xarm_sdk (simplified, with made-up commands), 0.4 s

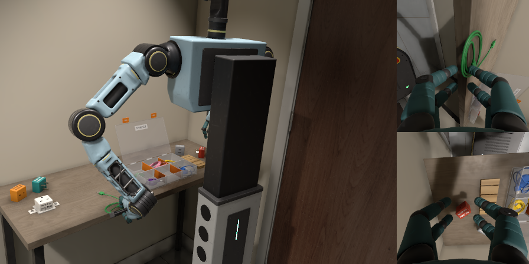R 359 -290 897, 0 0 -100, -10 99 0, 40, tips 19 -28 131, 19 28 131, -19 28 131, -19 -28 131. L 148 268 762, 81 -14 -57, 59 9 80, 17, tips 18 16 131, 19 -17 131, -19 -17 131, -19 17 131. Base. Camera -864 750 1465, 75 -58 -33, -59 -80 8
right.set_servo_cartesian([359.3, -290.1, 896.5, 179.9, 0.0, -174.2])
right.set_gripper_position(302)
right.move_thumb(18.6, -27.9, 131.4)
right.move_index(18.6, 28.0, 131.1)
right.move_middle(-18.6, 27.9, 131.1)
right.move_ring(-18.6, -27.6, 131.3)
left.set_servo_cartesian([147.9, 267.9, 762.4, 125.5, 9.0, 86.4])
left.set_gripper_position(129)
left.move_thumb(18.1, 16.2, 130.9)
left.move_index(18.6, -17.0, 130.9)
left.move_middle(-18.6, -17.4, 130.8)
left.move_ring(-18.6, 16.6, 131.1)
base.move(0.0, 0.0, 0.0)

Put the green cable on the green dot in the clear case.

right.set_servo_cartesian([359.2, -290.1, 896.5, 179.8, 0.0, -174.2])
right.set_gripper_position(304)
right.move_thumb(18.6, -28.1, 131.4)
right.move_index(18.6, 28.0, 131.5)
right.move_middle(-18.6, 27.7, 131.5)
right.move_ring(-18.6, -28.0, 131.4)
left.set_servo_cartesian([151.1, 268.1, 767.0, 125.4, 9.0, 86.4])
left.set_gripper_position(28)
left.move_thumb(18.1, 9.3, 130.9)
left.move_index(18.6, -9.2, 130.9)
left.move_middle(-18.6, -11.2, 130.7)
left.move_ring(-18.6, 8.9, 131.1)
